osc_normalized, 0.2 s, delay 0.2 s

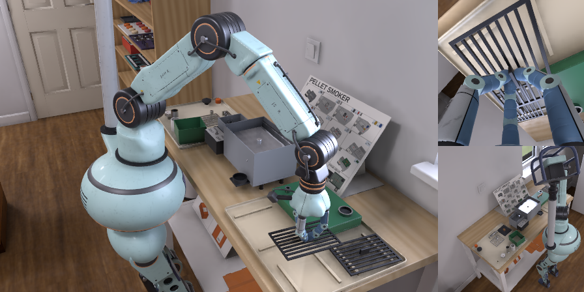R 272 -494 93, 1 -1 -100, 87 49 0, 1, tips 0 -7 146, 10 7 147, -6 2 145. Base. Camera -236 -1088 786, 36 79 -50, 91 -41 -1

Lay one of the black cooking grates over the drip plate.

[0.086, 0.302, 0.113, 0.000, 0.000, 0.000, 0.68, 0.000, 0.000, 0.000, 0.000, 0.000, 0.000, 0.000, 0.000, 0.000, 0.000, 0.000, 0.000]
